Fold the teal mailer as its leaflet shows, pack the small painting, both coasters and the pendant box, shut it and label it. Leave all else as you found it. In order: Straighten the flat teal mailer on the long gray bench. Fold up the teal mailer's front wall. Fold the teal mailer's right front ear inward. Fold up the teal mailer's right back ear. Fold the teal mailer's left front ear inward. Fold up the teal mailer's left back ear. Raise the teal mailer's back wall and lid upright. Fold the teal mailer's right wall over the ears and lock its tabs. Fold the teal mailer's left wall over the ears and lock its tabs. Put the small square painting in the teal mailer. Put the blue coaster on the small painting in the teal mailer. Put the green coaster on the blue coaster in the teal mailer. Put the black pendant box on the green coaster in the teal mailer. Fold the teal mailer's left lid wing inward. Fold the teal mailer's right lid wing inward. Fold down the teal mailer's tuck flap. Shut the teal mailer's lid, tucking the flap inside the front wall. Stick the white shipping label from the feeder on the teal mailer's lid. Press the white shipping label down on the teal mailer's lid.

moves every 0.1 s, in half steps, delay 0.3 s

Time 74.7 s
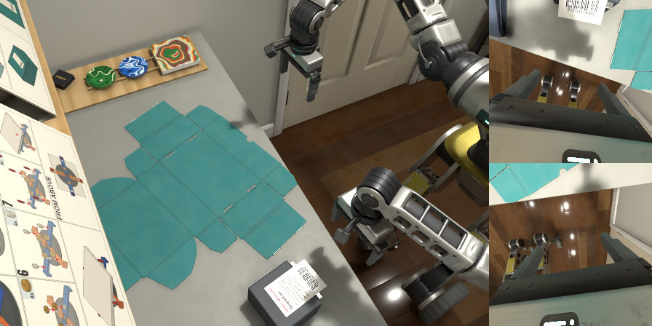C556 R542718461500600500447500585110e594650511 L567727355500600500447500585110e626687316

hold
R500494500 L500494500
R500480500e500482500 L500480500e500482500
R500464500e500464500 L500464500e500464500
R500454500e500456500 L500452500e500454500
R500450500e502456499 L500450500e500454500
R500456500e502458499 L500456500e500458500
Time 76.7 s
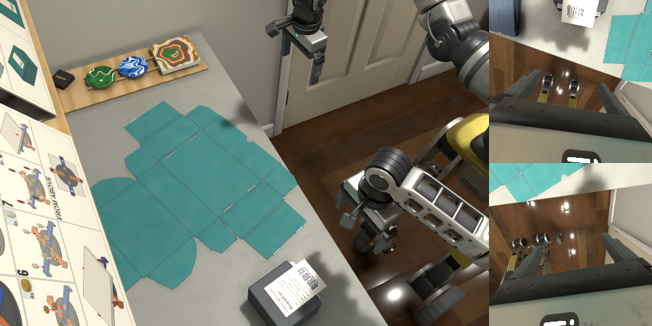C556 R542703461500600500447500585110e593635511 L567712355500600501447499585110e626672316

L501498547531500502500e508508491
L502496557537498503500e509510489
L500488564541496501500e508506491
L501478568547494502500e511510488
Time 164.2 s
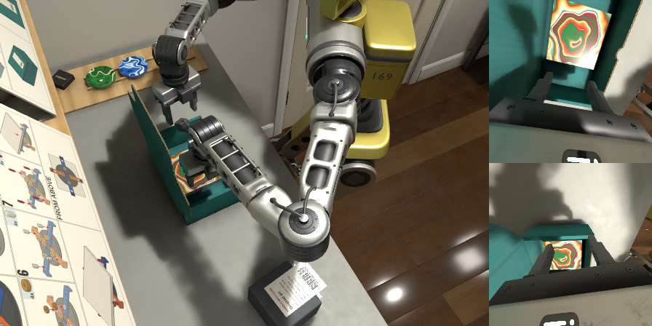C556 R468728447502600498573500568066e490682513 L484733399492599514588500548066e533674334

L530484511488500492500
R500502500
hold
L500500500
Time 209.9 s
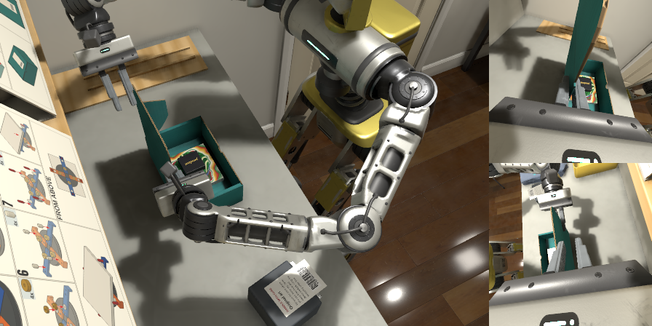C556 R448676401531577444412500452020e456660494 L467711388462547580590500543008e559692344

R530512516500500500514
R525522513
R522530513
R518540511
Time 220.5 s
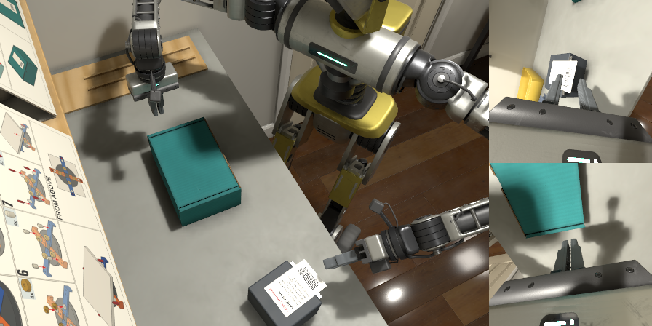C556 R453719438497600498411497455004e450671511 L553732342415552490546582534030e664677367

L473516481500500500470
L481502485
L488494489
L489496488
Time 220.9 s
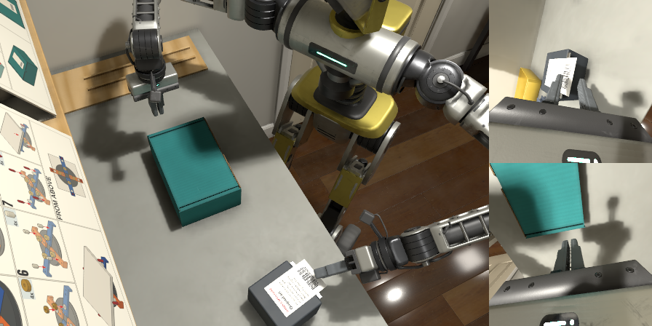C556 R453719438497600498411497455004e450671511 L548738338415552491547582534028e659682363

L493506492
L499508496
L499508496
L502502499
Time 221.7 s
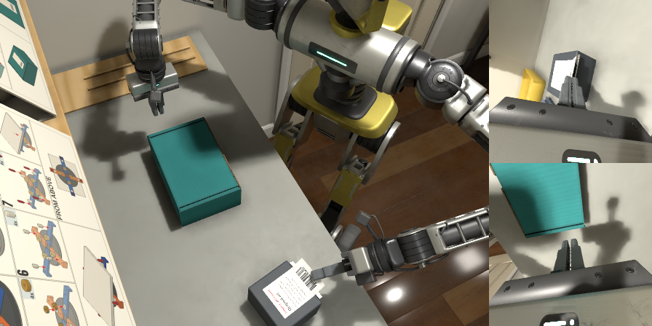C556 R453720438497600498411497455004e450671511 L545734337414551490545583533000e658683362

L509428511
L498414515
L483406523
L456434547500502500500e482496479
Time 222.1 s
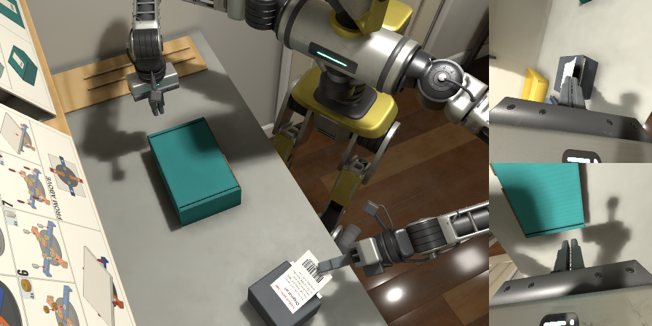C556 R453719438497600498411497455004e450671511 L548724338415552490546582534000e661679364

L431470573500504500500e453510458
L420490585501506502500
L419498587501506502500
L419500587
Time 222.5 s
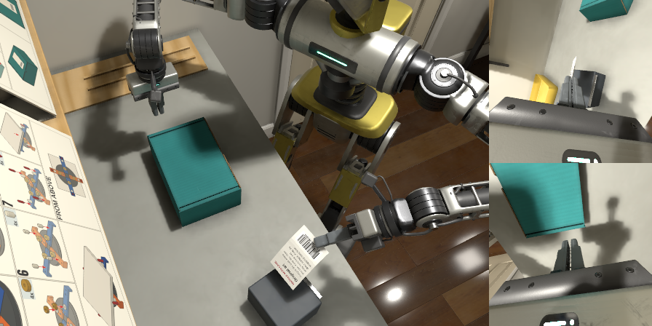C556 R453719438497600498411497455004e450671511 L542708346415552491547582533000e661676364

L420500585500504500500
L420502585500506500500
L420504585501506502500
L420506585501504502500
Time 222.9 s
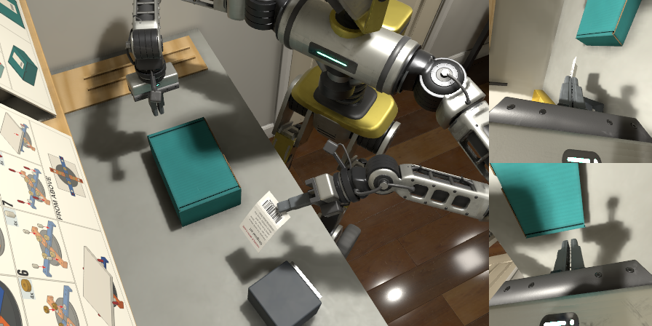C556 R453719438497600498411497455004e450671511 L524707365415552494548582531000e643683352

L419510587500506500500
L419512587500506500500
L422514587500506500500
L422512587500506500500e383520533
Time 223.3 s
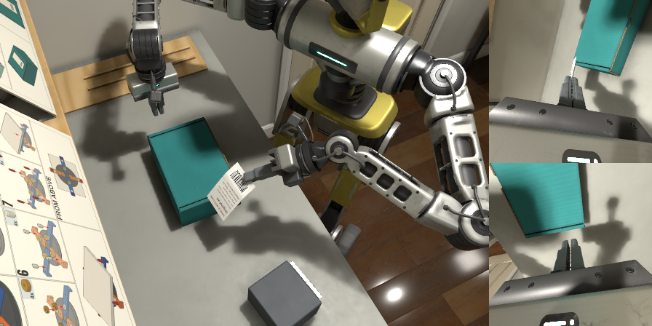C556 R453719438497600498411497455004e450671511 L506709384415552498549582530000e616693347

L422512587500506500500e388512542
L420512585500506500500e396512551
L426512580500506500500e408510553
Re500494500 L455508549e448504532
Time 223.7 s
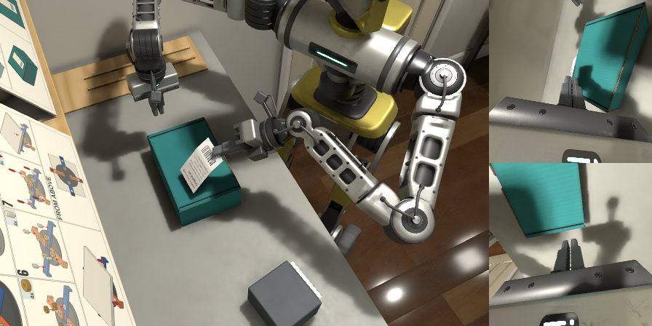C556 R453719438497600498411497455004e450671511 L489712403415552502551582528000e588699352

L486502517
hold
hold
L509516498500504500500
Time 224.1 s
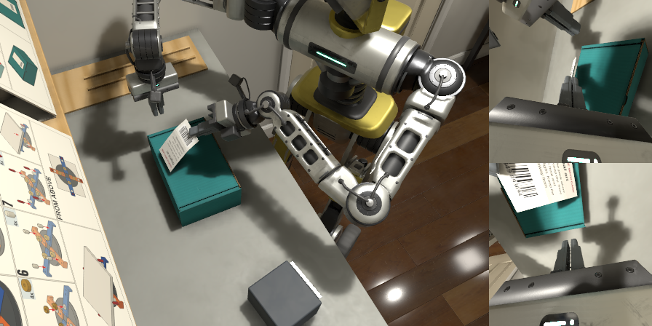C556 R453719438497600498411497455004e450670511 L476714417415552504551582526000e570701362

L518532500500508500500
L524544503
R503502495 L523550509
R518510463 L520550511
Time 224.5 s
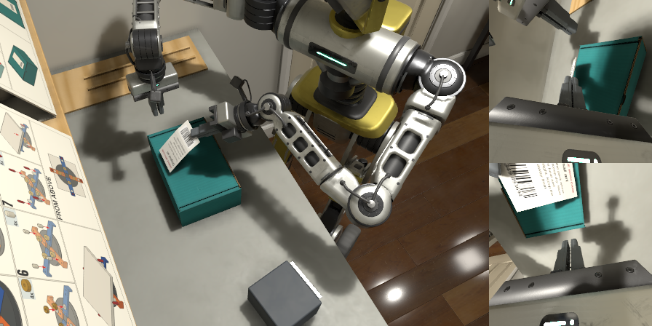C556 R453719438497600498411497455004e450670511 L478716417415552506552582525000e571702362

R533520429501502502500 L518546508
R540528415501504502500 L511540504
R540536418500504500500 L506532500
R536550429499504498500 L501522502
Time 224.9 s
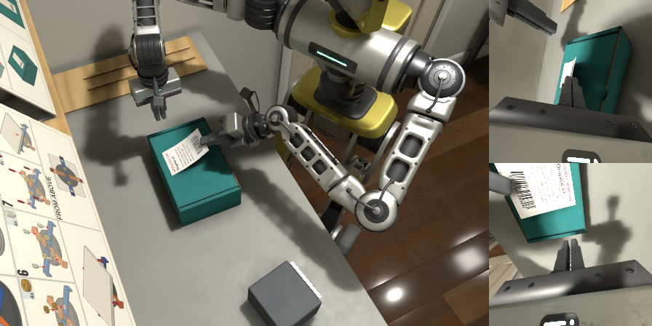C556 R456721433497600498411497455004e449670507 L482726419415552507552582524000e576708362

R530562440 L501516502
R515556466
R504542489 L501504502500500500510
R500522500 L501500502500500500509
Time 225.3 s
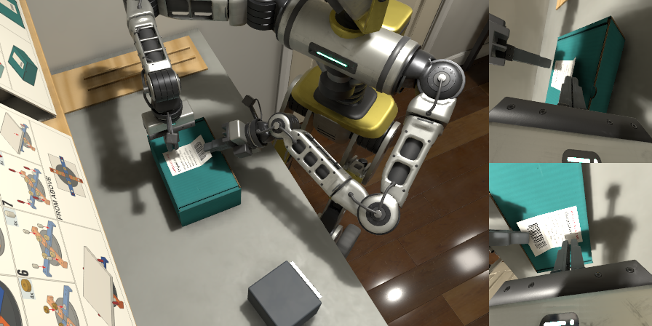C556 R464730415497600499409497458004e444672487 L484733419415552507552582524000e579712363

L501494502
hold
hold
hold
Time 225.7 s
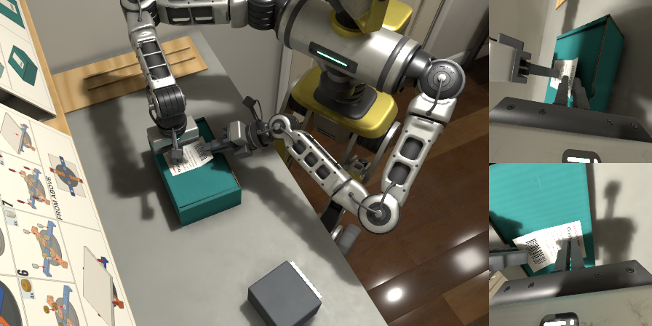C556 R465737413497600499409497458004e444675481 L484733419415552507552582524009e580713363

L502498499
L519488497
R501508502 L539476493
R503498503 L551470474
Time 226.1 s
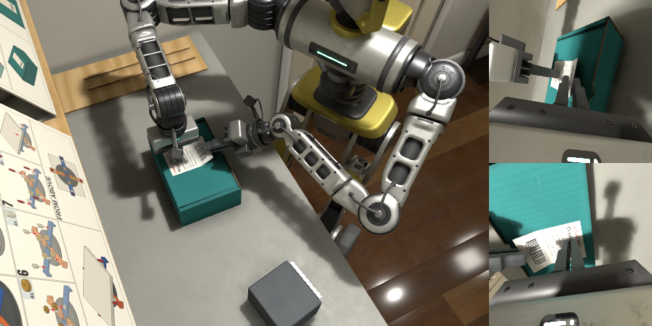C556 R465737413497600499409497458004e444675481 L484733419415552507552582524009e580713363

R511488506 L556470454
R532488515 L552474438
R548498522e500496503 L545478429
R537512518e500498500 L542482424
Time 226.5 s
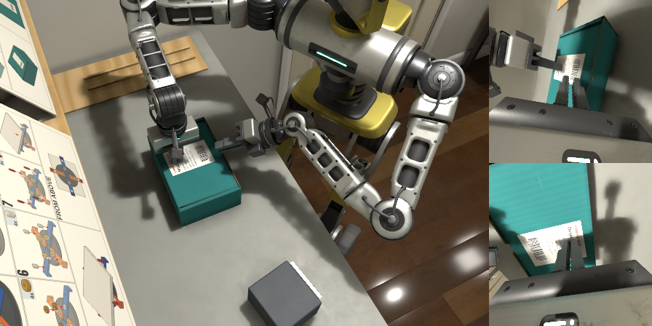C556 R466737413497600499409497458004e444675482 L493727415415552507552582524009e585711359

R515520508 L542484424
R501516502 L542482424
R500510500 L538482427500502500540
R504498502 L522490455500500500540
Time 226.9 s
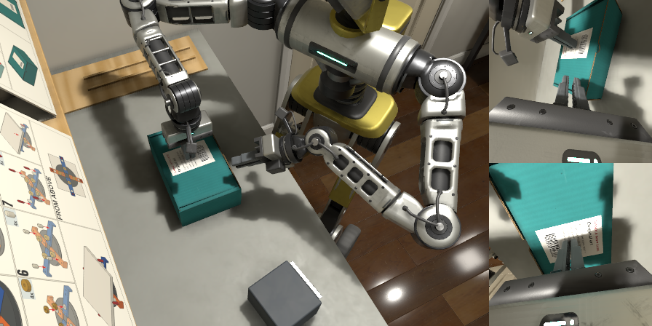C556 R473737416497600498409497458004e444674482 L503723400415552507552582524009e603703350

R510488505 L505498485502500499540
R530488513 L500500500500500500513
R549498523
R537514518
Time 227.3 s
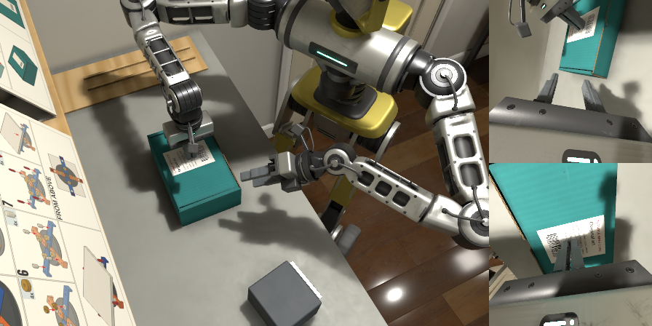C556 R474737417497600499409497458004e444674482 L510720388415552507552582524056e619693347

R512522508
R501516502
R500508500
R500492500
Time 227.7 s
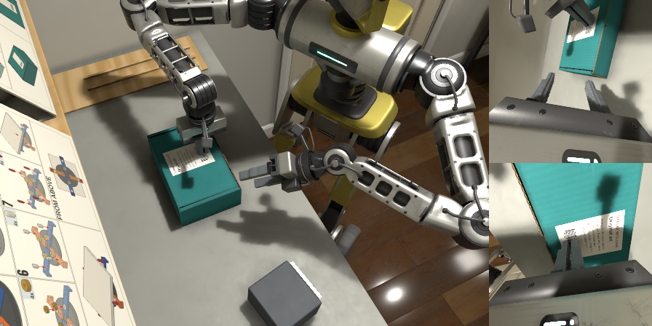C556 R481737420497600498409497458004e444675482 L510720388415552507552582524060e619693347

R497470500500500500540
R483436502500500500540
R467418510500500500540
R452428536500500500540
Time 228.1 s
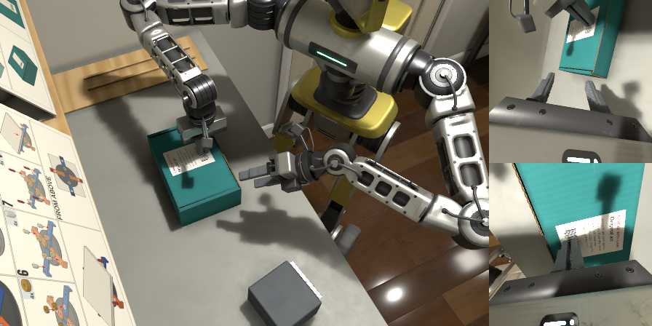C556 R481736420497600499409497458004e444675481 L510720388415552507552582524060e619693347

R446448563
R445462580
R444470585
R444472585
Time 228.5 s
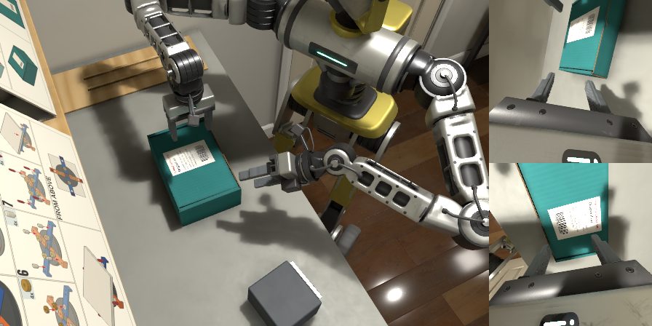C556 R473721426497600498409497458080e444670489 L510720388415552507552582524060e619693347

R448474577
R468484549
hold
hold
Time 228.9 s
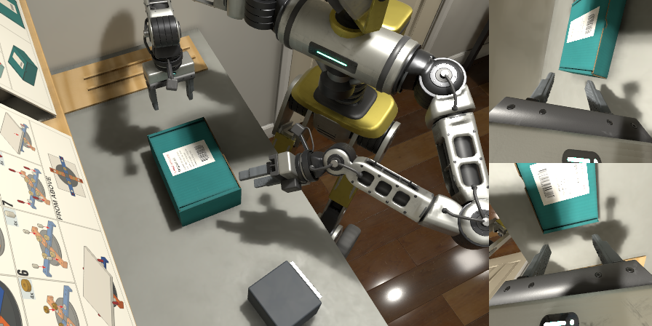C556 R461714444497600498409497458080e451669513 L510720388415552507552582524060e619693347

hold
R500500500
hold
hold
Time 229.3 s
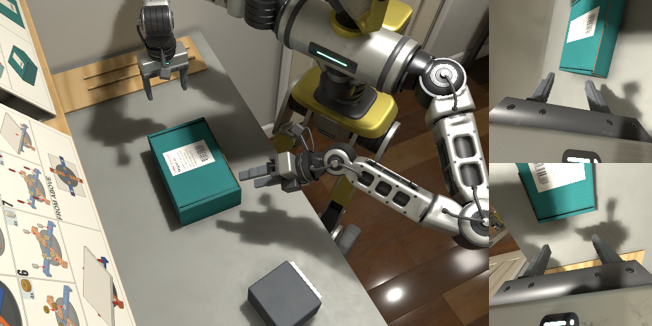C556 R459712448497600498409497458080e455670520 L510720388415552507552582524060e619693347

hold
hold
hold
hold
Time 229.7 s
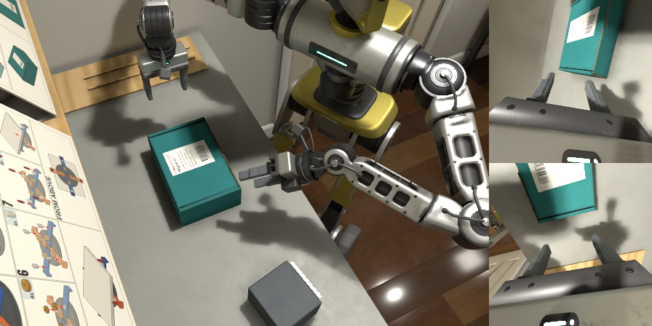C556 R459712448497600498409497458080e455670520 L510720388415552507552582524060e619693347

hold
hold
hold
hold
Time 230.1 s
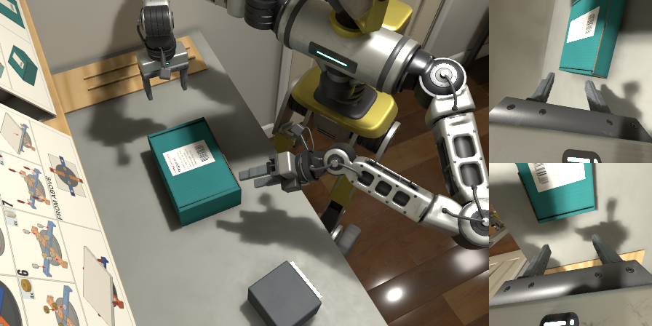C556 R459712448497600498409497458080e455670520 L510720388415552507552582524060e619693347

done
